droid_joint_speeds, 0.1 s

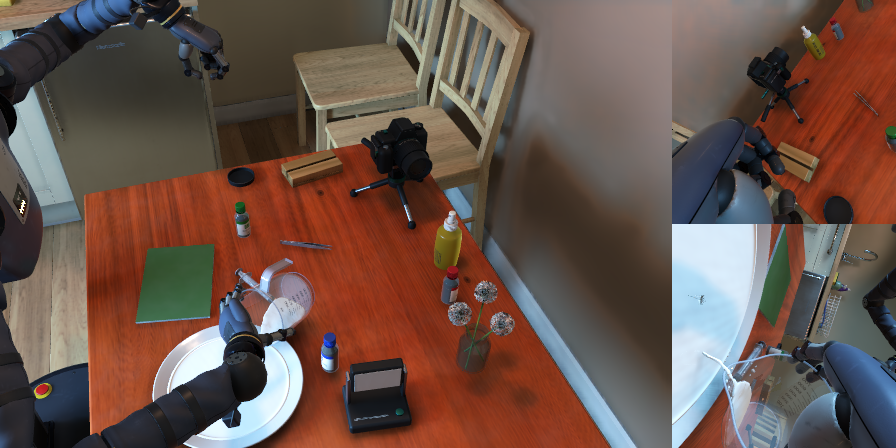R joints 17 60 -30 100 127 -57 -153, 491 -214 847, 69 56 -46, -63 77 0, 96, tips 16 -11 123, 22 112 120, 5 110 124, -12 106 122, -29 104 102. L joints 64 67 -36 116 82 -85 17, 490 291 1059, 0 0 -100, -91 42 0, 7, tips 18 -31 106, 18 -63 107, 6 -43 74, -10 -40 66, -21 -39 60. Torso joints 641. Base. Camera 407 -983 1782, 20 71 -68, 96 -28 -1

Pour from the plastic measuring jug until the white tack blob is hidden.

[0.00, 0.00, 0.00, 0.00, 0.00, 0.00, 0.00, 0.04, 0.000, 0.000, 0.000, 0.000, 0.000, 0.000, 0.000, 0.000, 0.000, 0.000, 0.000, 0.000, 0.000, 0.000, 0.000, 0.00, 0.00, 0.00, 0.00, 0.00, 0.00, 0.00, 0.93, 0.000, 0.000, 0.000, 0.000, 0.000, 0.000, 0.000, 0.000, 0.000, 0.000, 0.000, 0.000, 0.000, 0.000, 0.000, 0.000, 0.000, 0.000, 0.00]
